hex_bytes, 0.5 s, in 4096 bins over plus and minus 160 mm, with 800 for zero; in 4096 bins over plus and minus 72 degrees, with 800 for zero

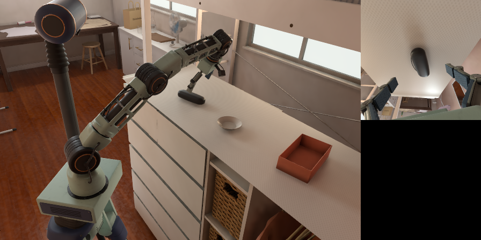R 97 564 1267, -27 88 40, -62 16 -77, 138. Camera 672, 1 52 86, 100 -2 0

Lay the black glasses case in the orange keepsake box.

88B7E1AD97797F5848642
